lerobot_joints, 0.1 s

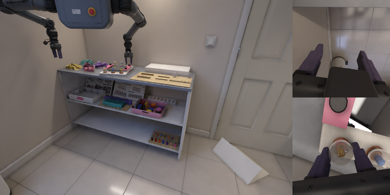R joints 77 22 -114 63 -59 1 117, 554 -204 877, 0 0 -100, -28 96 0, 48. L joints 83 89 -107 121 -69 -12 87, 301 450 992, 0 0 -100, -53 -85 0, 76. Torso joints 712. Base. Camera -1108 -375 1239, 90 -2 -44, -2 -100 1
{"right_j1.pos": 76.8, "right_j2.pos": 22.0, "right_j3.pos": -113.5, "right_j4.pos": 62.9, "right_j5.pos": -59.2, "right_j6.pos": 1.5, "right_j7.pos": 117.4, "right_grip.pos": 51, "left_j1.pos": 82.9, "left_j2.pos": 89.3, "left_j3.pos": -106.7, "left_j4.pos": 120.7, "left_j5.pos": -69.3, "left_j6.pos": -12.1, "left_j7.pos": 87.0, "left_grip.pos": 81, "t1.pos": 711.8, "forward.pos": 0.0, "left.pos": 0.0, "turn_left.pos": 0.0}

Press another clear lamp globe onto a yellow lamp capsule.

{"right_j1.pos": 77.0, "right_j2.pos": 22.1, "right_j3.pos": -113.4, "right_j4.pos": 63.2, "right_j5.pos": -59.5, "right_j6.pos": 1.5, "right_j7.pos": 117.6, "right_grip.pos": 65, "left_j1.pos": 82.8, "left_j2.pos": 89.3, "left_j3.pos": -106.7, "left_j4.pos": 120.7, "left_j5.pos": -69.1, "left_j6.pos": -12.1, "left_j7.pos": 87.0, "left_grip.pos": 81, "t1.pos": 711.9, "forward.pos": 0.2, "left.pos": 0.1, "turn_left.pos": 0.0}
